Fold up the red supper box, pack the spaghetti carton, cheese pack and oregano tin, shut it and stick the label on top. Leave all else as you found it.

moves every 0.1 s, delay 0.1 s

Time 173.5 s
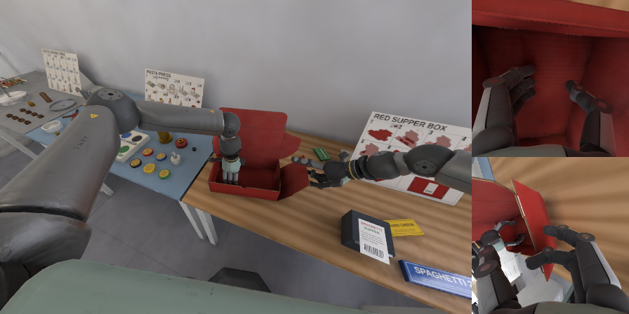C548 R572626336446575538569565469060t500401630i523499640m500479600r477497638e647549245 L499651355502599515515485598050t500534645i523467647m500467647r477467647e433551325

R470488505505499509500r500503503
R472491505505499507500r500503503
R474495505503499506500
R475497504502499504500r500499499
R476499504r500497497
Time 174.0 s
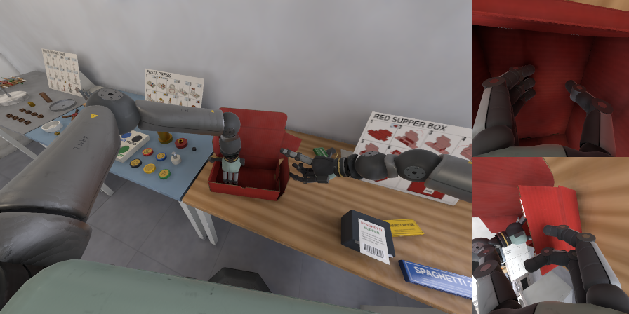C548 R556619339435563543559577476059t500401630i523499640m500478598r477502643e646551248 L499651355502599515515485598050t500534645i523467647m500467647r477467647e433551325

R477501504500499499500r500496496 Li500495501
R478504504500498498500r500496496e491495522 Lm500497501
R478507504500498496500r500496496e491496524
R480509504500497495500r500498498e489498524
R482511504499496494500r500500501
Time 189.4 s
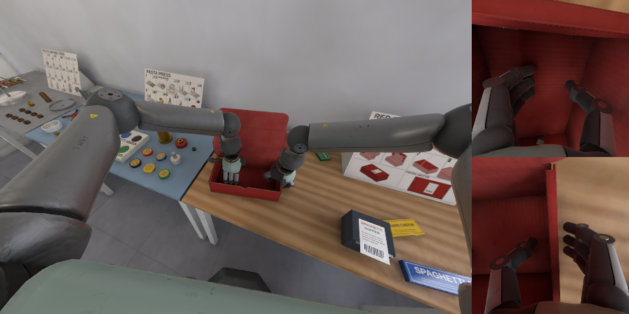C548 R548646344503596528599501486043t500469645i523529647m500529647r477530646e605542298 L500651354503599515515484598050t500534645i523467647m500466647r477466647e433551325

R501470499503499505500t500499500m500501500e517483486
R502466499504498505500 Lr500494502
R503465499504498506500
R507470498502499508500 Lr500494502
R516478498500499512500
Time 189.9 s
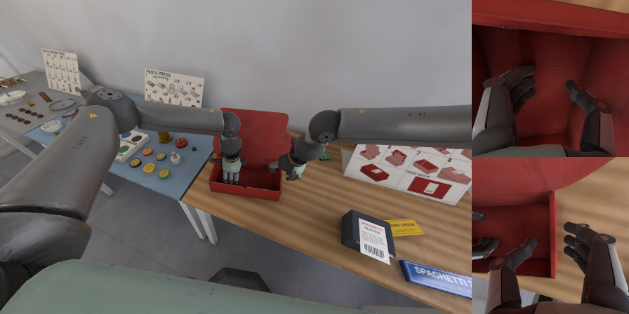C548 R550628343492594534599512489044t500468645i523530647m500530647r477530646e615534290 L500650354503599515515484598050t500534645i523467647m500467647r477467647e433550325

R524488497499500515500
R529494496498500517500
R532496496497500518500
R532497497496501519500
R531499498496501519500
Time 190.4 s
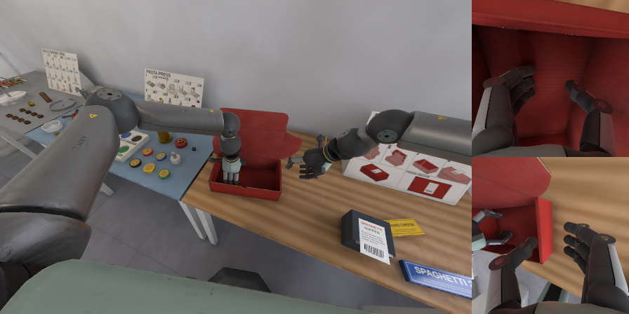C548 R564623341465588531591541488045t500468645i523530647m500530647r477530646e636540268 L500650354503599515515484598050t500534645i523467647m500467647r477467647e433550325

R529499507496499518500 Lr500495502
R525500519495496517500e502506499 Lm500496501
R519502535495494516500e488503525
R515503546495493515500 L495515499r500494501
R510503548496492513500 Li500490501
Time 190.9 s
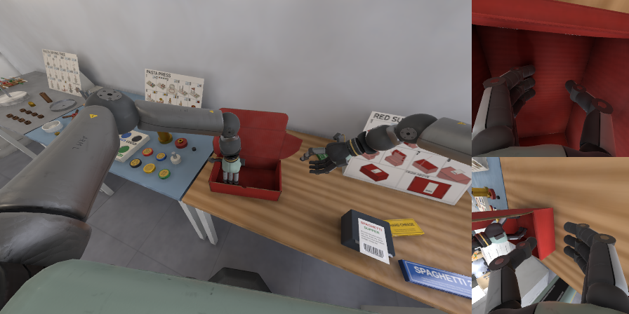C548 R577622352436574520573567488045t500468645i523530647m500530647r477530646e640546262 L500651354503599515515484598050t500534645i523467647m500467647r477467647e432551326

R504503544497493512500 Lr500495501
R492501529498496508500
R482500514 Lm500497502
R482499505 Lr500496502
R488499502 Li500491502
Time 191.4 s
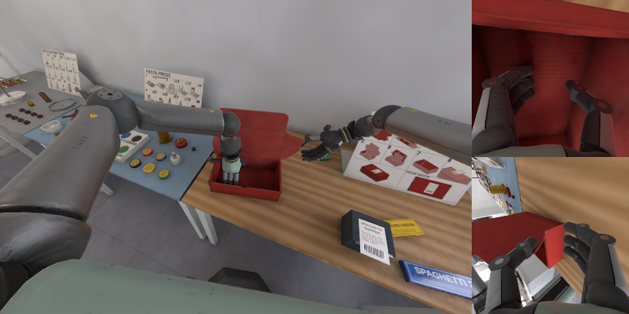C548 R574623367424564511563577491045t500468645i523530647m500530647r477530646e626550282 L500651354503599515515485598051t500534645i523467646m500466646r477466646e433550325

R495500501 Lr500496502
Lm500497502
hold
Li500490502
hold
Lr500496502
R498500500
Lm500497502
hold
Li500489502
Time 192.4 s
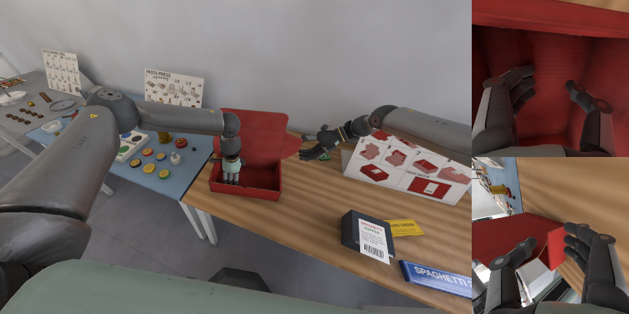C548 R572623368424564511563577491045t500468645i523530647m500530647r477530646e626550282 L500651354503599515515485598050t500534645i523467647m500467647r477467647e433551325

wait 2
R498500498
R497499494
R495498488500501500500
R493498483500502500500
R492500477500504500500
R490500474500505500500
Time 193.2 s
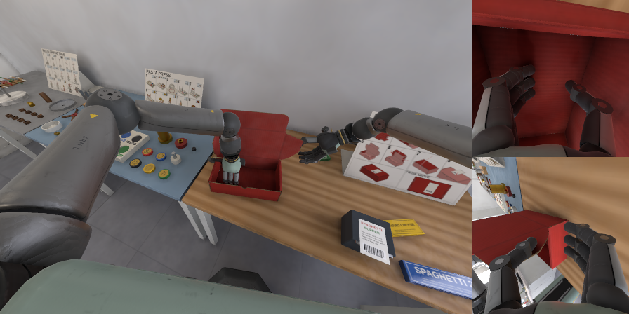C548 R571623363424564513563577490045t500468645i523530647m500530647r477530646e630550277 L500651354503599515515485598050t500534645i523467647m500467647r477467647e433551325

R486501474499507500500
R482500478500508500500
R479498483500509500500
R476498488500510500500t500497501 Li500489502
R474497494500512500500t500496501
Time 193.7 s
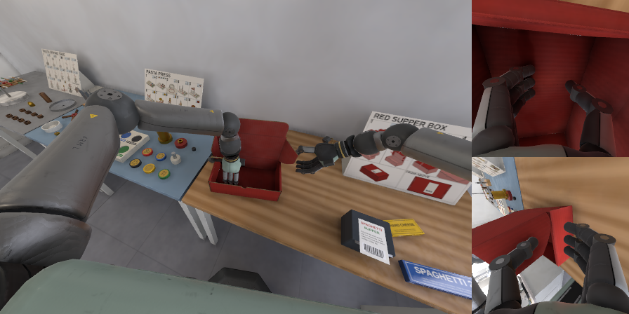C548 R564623351427564523561576480042t500470644i523530647m500530647r477530646e639553263 L499651354503599515515485598050t500534645i523467647m500467647r477467647e433551325

R473497498500514500500 Lr500497502
R474497502500515501500t500495501
R475498506500517501500 Li500488502
R478499511500517500500t500495501
R479499515500517500500
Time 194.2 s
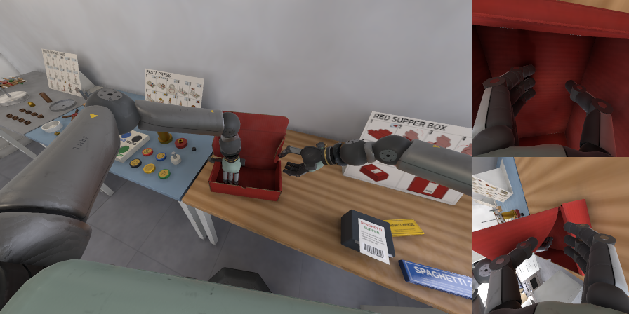C548 R551622351436564542553577464043t500469645i523530647m500530647r477530646e641556261 L500651354503599515515485598050t500534645i523467647m500467647r477467647e433551325

R481500518500515500500t500495501
R485502520500513500500e488502521
R489503520500510499500t500496500e490499519
R493502517500508499500
R497501508 Li500488501m500497501r500497501
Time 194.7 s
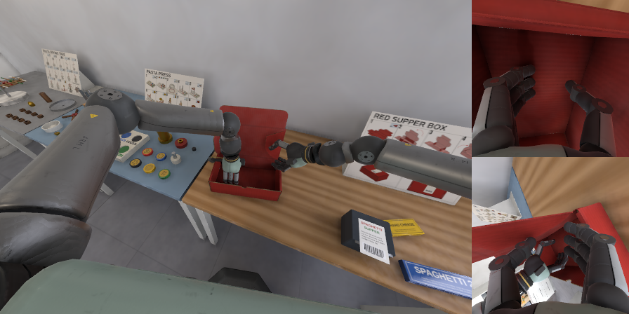C548 R544622360449564557542577452046t500466645i523530647m500530647r477530646e636557270 L500650354503599515515485598050t500534645i523467647m500467647r477467647e433551325

R500501498500500500500t500498500
R505499485500497500500
R510498473500495500500t500499500
R515499469500495500500t500500501 Li500488502
R517500469499496499500t500501500 L496513498
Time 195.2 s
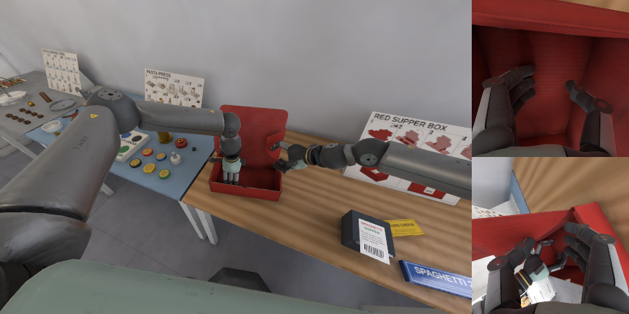C548 R546622355449564557542577452047t500465645i523530647m500530647r477530646e638557265 L500651354503599515515485598050t500534645i523467646m500467646r477467646e433551325

R515500472498499497500 L496505498i500487502
R510499474495503495500t500502500 L496495499
R503497475493507493500 L496480498
R498496476492510490500 L497466498i500495500m500501500r500501500
R496496477491511489500e488481527 L499467498i500508499m500502499r500502499
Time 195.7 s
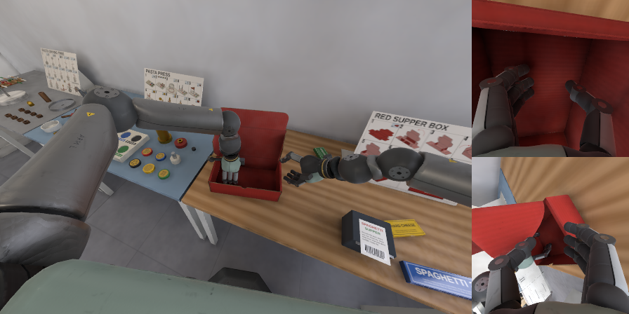C548 R553621339455571554546571446046t500467645i523530647m500530647r477530646e643554253 L499647353502599516515484598052t500534645i523456648m500465648r477464648e432548324

R497497481492511491500 L499478499i500511499e500481498
R499498488494508493500 L499489500i500509499
R499499492496505495500 L499496500r500501500
L500499499
R499500498
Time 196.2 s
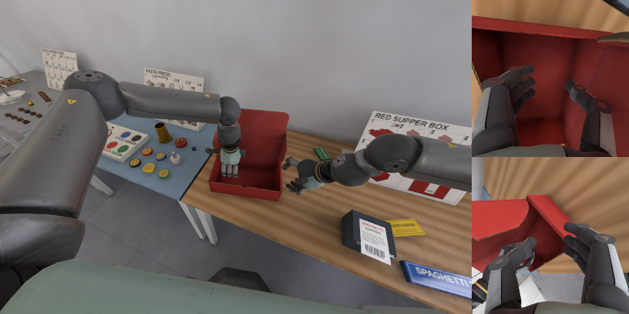C548 R553620331474582550545556431045t500467645i523530647m500530647r477530646e638547264 L499636353503598517515483597050t500534645i523466647m500467647r477467647e431540323

hold
hold
hold
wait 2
R499499498 L498500500
hold
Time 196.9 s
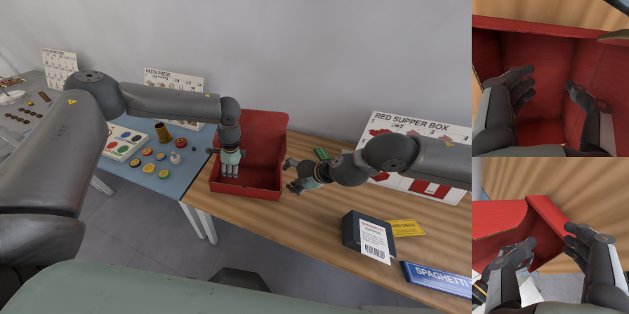C548 R553620330475583550545556430045t500467645i523530647m500530647r477530646e638547265 L499636353503598517515483597050t500534645i523466647m500467647r477467647e431540323

hold
hold
R507501499499501500500t500497500i500504500m500504500r500504500 L498492497
R517502499497502499500t500494500i500507500m500507500r500507500e506498489 L495484494e495486498
R530503499496503499500t500490500i500510500m500510500r500510500e510497482 L488474487e489472494
R542505500494504498500t500489500i500511500m500511500r500511500 L480468480e482463489
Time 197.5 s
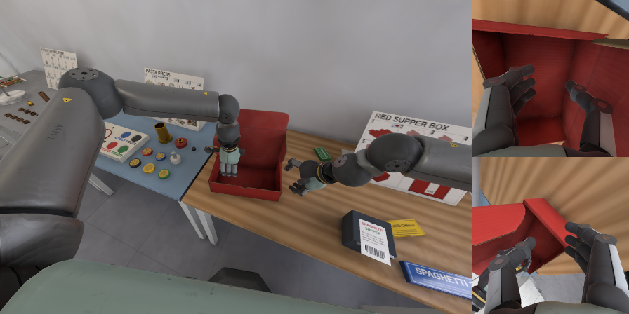C548 R556621330476584549545554429050t500465645i523533647m500533647r477533646e639547262 L498634352503598517515483597050t500534645i523466647m500467647r477467647e430538322

R550507499493504498500t500488500i500512500m500511500r500512500 L471471472e474468485
R552506499492505498500t500488500i500512500m500511500r500512500 L465477468e465478483
R552506499492505498500t500487500i500511500m500512500r500511500 L459484469e459489481
R552506500492505497500t500487500i500511500m500512500r500511500 L454489473
R552506498492505497500r500508500 L450492480
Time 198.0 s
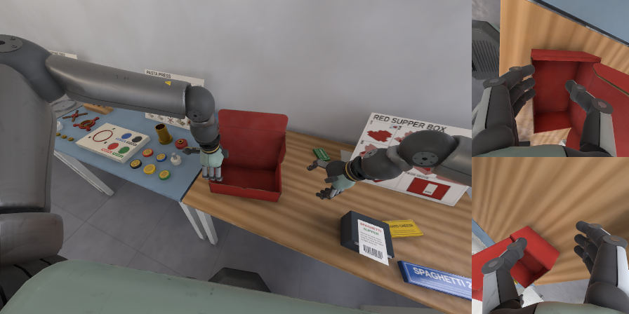C548 R583626330482590539540543419083t500449646i523551647m500550647r477551647e645548248 L482621338503598518515482597050t500534645i523466647m500467647r477467647e412525314

R552506497493506497500 L448494486
R553506496493506497500 L446496489
R552506495492505498500 L447497491e454509463
R552506494492505498500 L446497492
R552507493493505497500 L449497492
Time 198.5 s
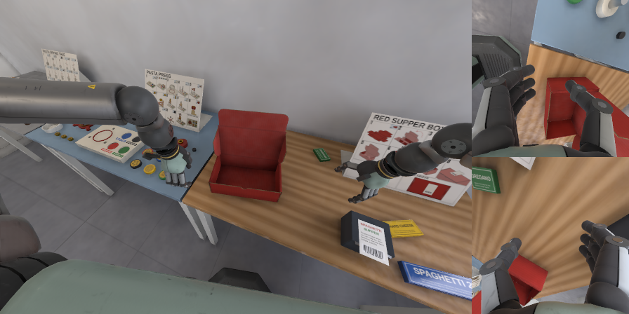C548 R613630329489596526533528410100t500441646i523558647m500558647r477558647e647549242 L454618330503598518515482597050t500534645i523466647m500467647r477467647e385528296

R552508491492505497500 L459498493
R552508490492506497500e498498507 L471498495
R552508490492506497500e497496510 L485499497
R552508490493505497500 L495500499
R551509489493505498500
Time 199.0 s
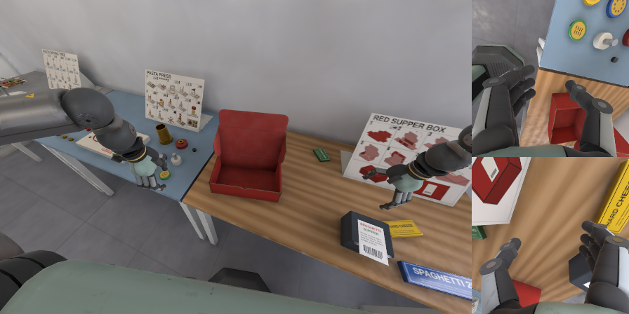C548 R642635324495599513524514404100t500440646i523558647m500558647r477558647e647549243 L435618328503598518515482597050t500534645i523466647m500467647r477467647e371536280

R549508489492505498500e495496519
R540506490493504497500e494494520
R530503493496503497500e494498517
R516502495e495500511
R505500498499501499500
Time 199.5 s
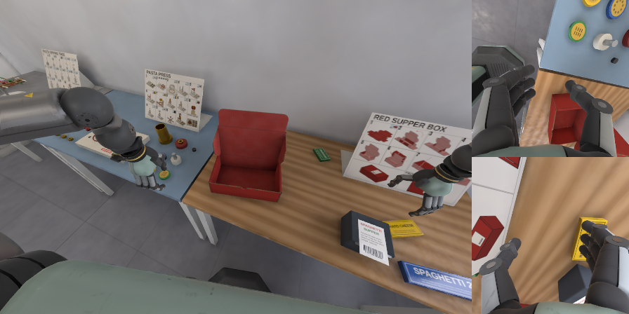C548 R667639319499600501517501401100t500440646i523558647m500558647r477558647e645548251 L435618327503598517515482597050t500534645i523466647m500467647r477467647e371536280

hold
hold
hold
hold
R499499499 B500502496
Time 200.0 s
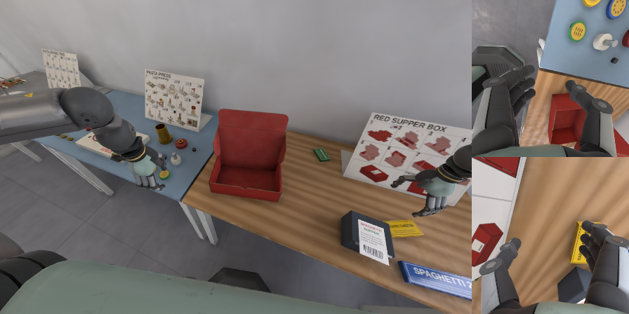C548 R668639319500600500516500401100t500440646i523558647m500558647r477558647e644547252 L435617327503598517515482597050t500534645i523466647m500467647r477467647e371536280

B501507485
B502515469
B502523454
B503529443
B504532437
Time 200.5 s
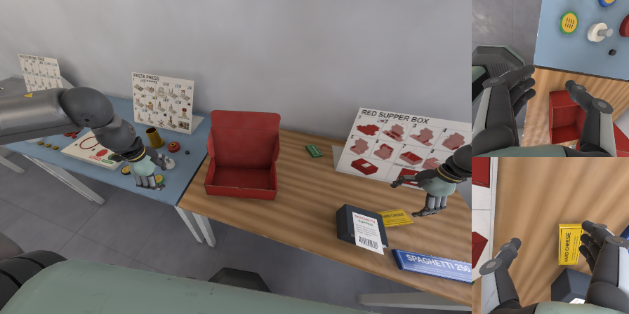C548 R668639319500600500516500401100t500440646i523558647m500558647r477558647e643547252 L434617327502598517515482597050t500534645i523466647m500467647r477467647e370536280

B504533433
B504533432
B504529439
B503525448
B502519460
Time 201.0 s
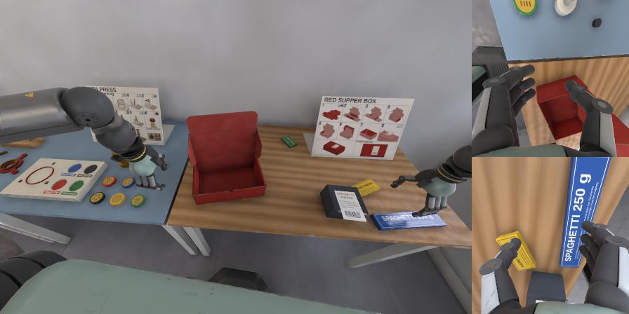C548 R668639319500600500516500401100t500440646i523558647m500558647r477558647e644547252 L435618328503598517515483597050t500534645i523466647m500467647r477467647e371536280

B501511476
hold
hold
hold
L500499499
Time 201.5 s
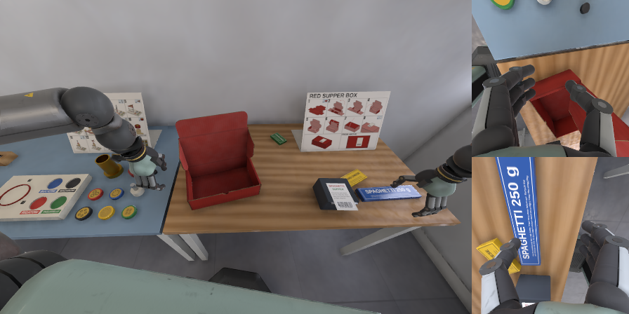C548 R668639319500600500516500401100t500440646i523558647m500558647r477558647e644547252 L435618327503598517515483597050t500534645i523466647m500467647r477467647e371536280

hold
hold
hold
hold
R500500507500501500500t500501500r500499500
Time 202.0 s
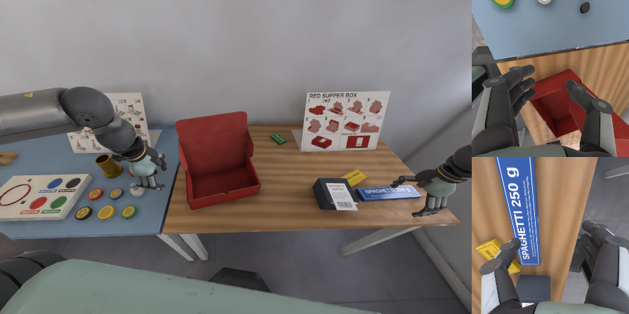C548 R668639319500600500516500401100t500440646i523558647m500558647r477558647e644547252 L435617327503598517515482597050t500534645i523466647m500467647r477467647e371536280

R501501516500503500500t500504500i500497500m500497500r500496500
R502502526500505500500t500505500i500496500m500496500r500495500
R504502531500506499500i500496500
R502501524500504499500t500501500i500499500m500499500r500499500
R500500513501502500500t500508500i500496500m500496500r500495500
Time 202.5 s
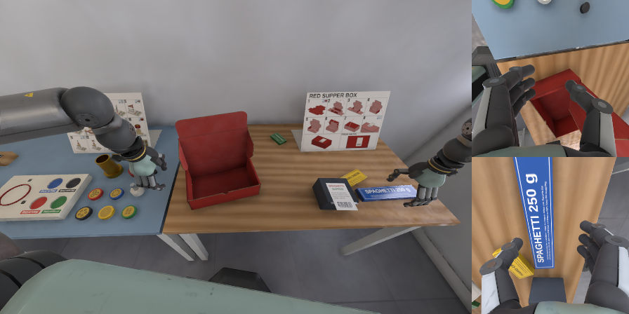C548 R669640329500600500509500400093t500444645i523555647m500555647r477554647e638549266 L435617327503598517515482597050t500534645i523466647m500467647r477467647e371536280

R501499503501501500500t500500499i500499500m500498500r500499500
Rt500501500i500498500r500498500
Rt500498500i500501500r500501500
Rt500499500
R498500499t500501500i500499500m500499500r500498500
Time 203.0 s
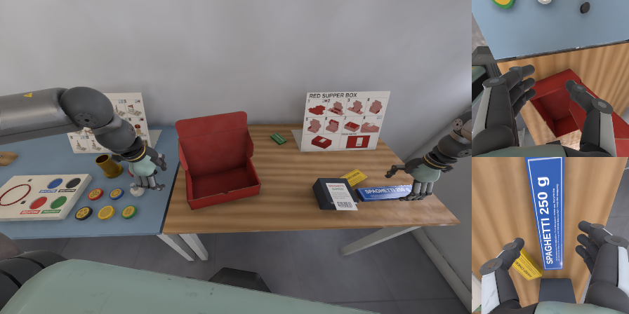C548 R670640333500600500507500400089t500446645i523553647m500553647r477552647e635550270 L435617327503598517515482597050t500534645i523466647m500467647r477467647e371536280

R497504499t500505500i500495500m500496500r500494500
R496509498t500508500i500491500m500492500r500491500
R496514498t500510500i500489500m500490500r500490500
R497516499t500509500i500489500m500489500r500489500
R499517500t500507500i500489500m500489500r500489500
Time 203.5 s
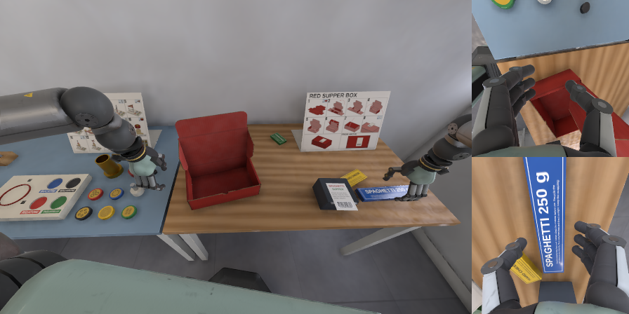C548 R669645333500600500507500400076t500452645i523545647m500546647r477544647e635551270 L435617327503598517515482597050t500534645i523466647m500467647r477467647e371536280

R499516499t500506500i500489500m500488500r500495500
R499512498t500506500i500495500m500495500r500495500
R499506499t500508500i500500499m500499500r500499500
R499502499t500505500i500502500m500501500
Rt500502499i500497499m500497499r500498499
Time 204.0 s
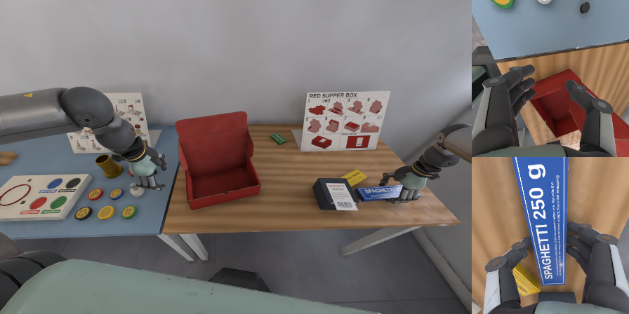C548 R668652333500600500507500400056t500461645i523534647m500534647r477534647e634555271 L435617327503598517515482597050t500534645i523466647m500467647r477467647e371536280

Rt500508498i500493499m500492498r500494499
Rt500514497i500490499m500489498r500490499
Rt500516497r500491499
Rt500517497i500491499m500490499r500491499
R499497499
R499493499
R500484499
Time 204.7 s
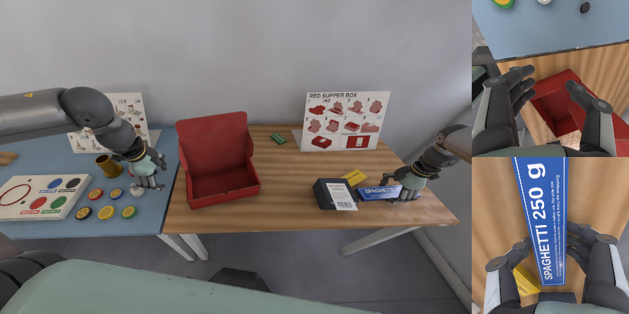C548 R668652333500600500507500400053t500462645i523533646m500532647r477533646e635555271 L435617327503598517515482597050t500534645i523466647m500467647r477467647e371536280

R500477499
R499476499
R498481499
R499490499
hold
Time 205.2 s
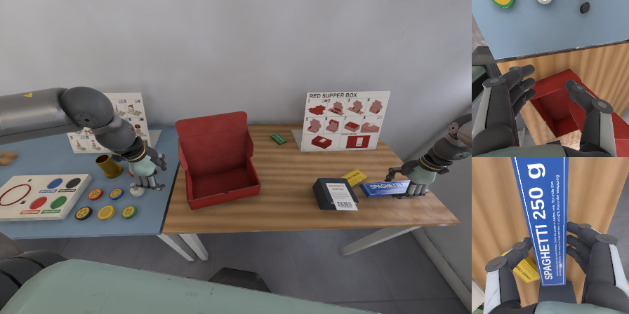C548 R668643333500600501507501400053t500462645i523532646m500532647r477533646e636551269 L435617327503598517515482597050t500534645i523466647m500467647r477467647e371536280

hold
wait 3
R499497499
hold
R499497499
hold
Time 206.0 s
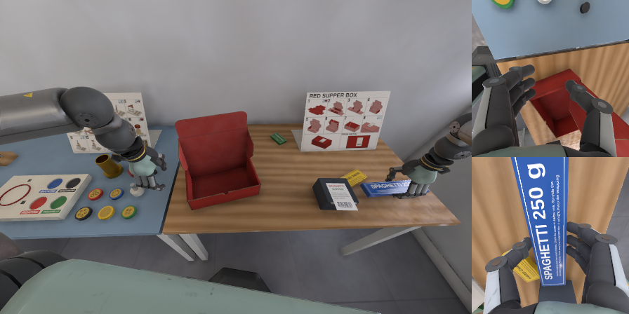C548 R668642333500600500507500400053t500462645i523532646m500532647r477533646e636550269 L435617327503598517515482597050t500534645i523466647m500467647r477467647e371536280

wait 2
R495491498
R490483498
R480474498500499500500e505483490
R470467497500498500500e506477486
R459468496500498500500e505476486
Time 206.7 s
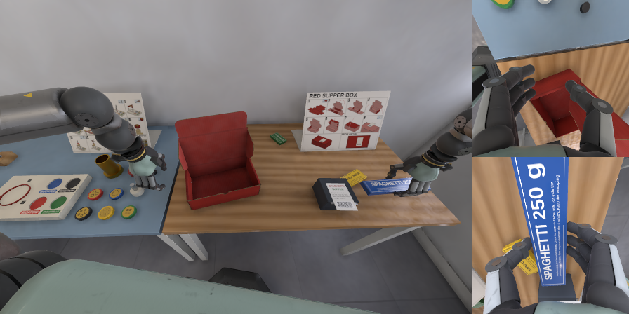C548 R664636332500600500508500400053t500462645i523532646m500532647r477533646e637546266 L435617327503598517515483597050t500534645i523466647m500467647r477467647e370536279

R452473496500498500500e503480489
R450478496e500482494
R448481497500498500500e498484498
R448484497e495484503
R446486496499498501500e493485507
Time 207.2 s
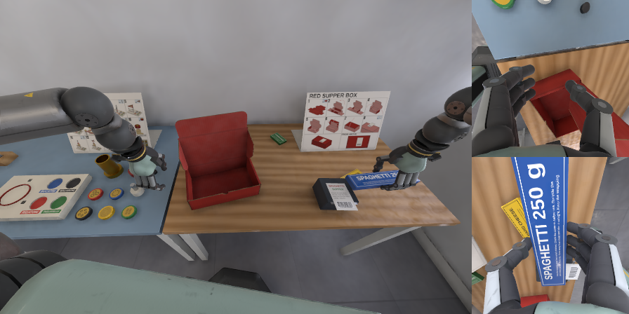C548 R639623331501600501511501401053t500462645i523532646m500532647r477533646e640535259 L435618327503598517515482597050t500534645i523466647m500467647r477467647e371536280

R445487497500498501500e492487509
R446489497500498501500e490485511
R446491497500498501500e488487515
R446492497500498501500e486489518
R446494498500498501500
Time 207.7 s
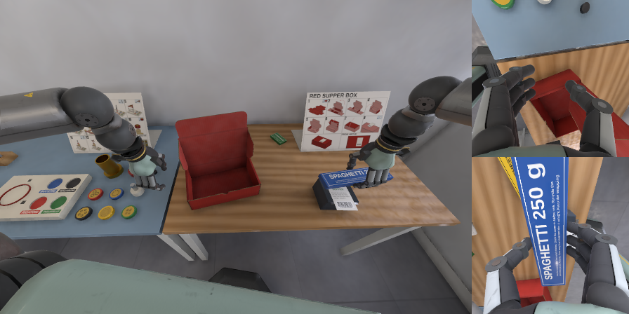C548 R610617330501600500515500401053t500462645i523532646m500532647r477533646e636527263 L435617327503598517515482597050t500534645i523466647m500467647r477467647e371536280

R446494498500498501500
R446495498500498500500e476484524
R445496498500498500500e473482525
R446496498500498501500e473489525
R446497498500498501500e472494526
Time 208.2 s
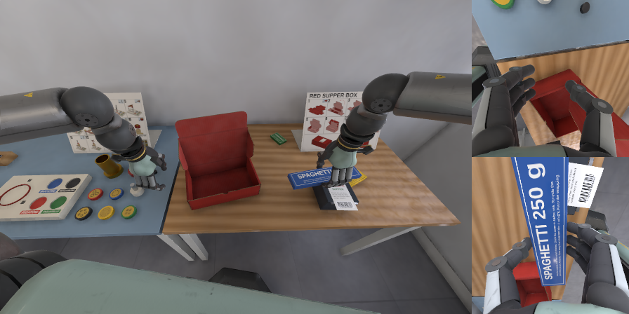C548 R580615329501600500518500402053t500462645i523532646m500532647r477533647e625520274 L435617327503598517515482597050t500534645i523466647m500467647r477467647e371536280

R447499498500498501500e469496527
R446499498500498501500
R446499498500498500500
R447501498500498500500
R447502499
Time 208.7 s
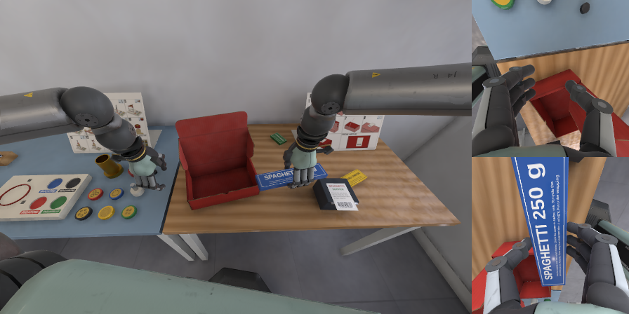C548 R550615328501600500522500402053t500462645i523532646m500532647r477533647e607518289 L435617327503598517515482597050t500534645i523466647m500467647r477467647e371536280

R447503499500498501500e458501521
R447503499
R447505499501498501500
R448507500
R449509502
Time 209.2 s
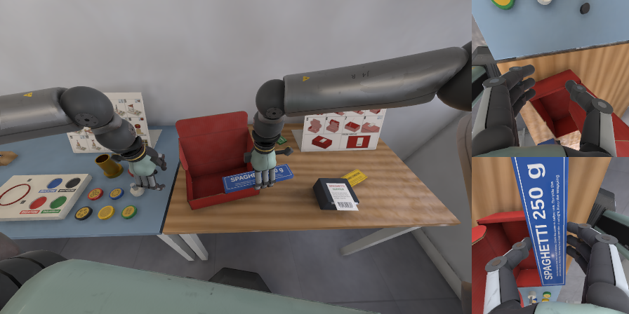C548 R520617328500600500525500403053t500462645i523532646m500532647r477533647e584519300 L435617327503598517515482597050t500534645i523466647m500467647r477467647e371536280

R451512506500499500500
R454514511
R462514517
R473511520e463512502
R486506515e477506500
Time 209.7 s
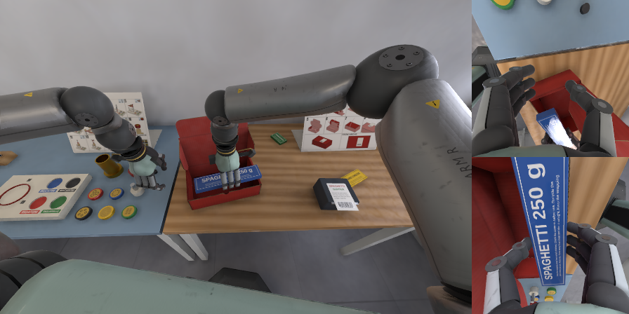C548 R494625333500600499526499404053t500462645i523532646m500532647r477533647e558527305 L435617327503598517515482597050t500534645i523466647m500467647r477467647e372536280

R495502507e489504500
R500500502e496502500
Re498501500
hold
hold
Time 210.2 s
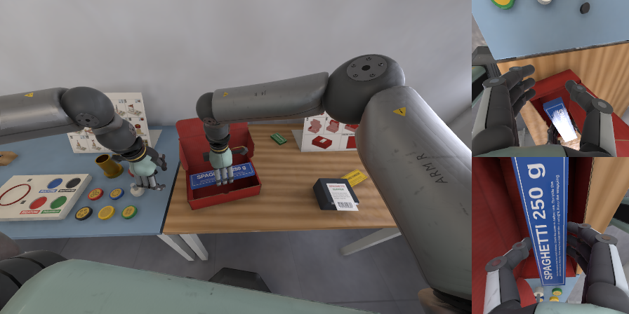C548 R489628338500600500526500404053t500462645i523532646m500532647r477533647e552529305 L435618327503598517515482597050t500534645i523466647m500467647r477467647e372536280

hold
hold
R503499499
hold
hold
R501498498
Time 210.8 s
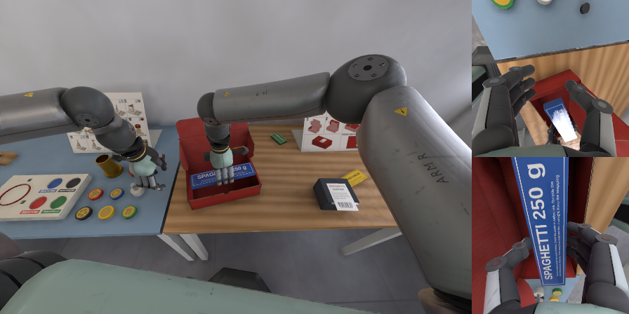C548 R490628337500600500526500404053t500462645i523532646m500532647r477533647e552529305 L435618327503598517515482597050t500534645i523466647m500467647r477467647e372536280

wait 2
R500499500
R499501502
R498506505
R498511506
R498519506
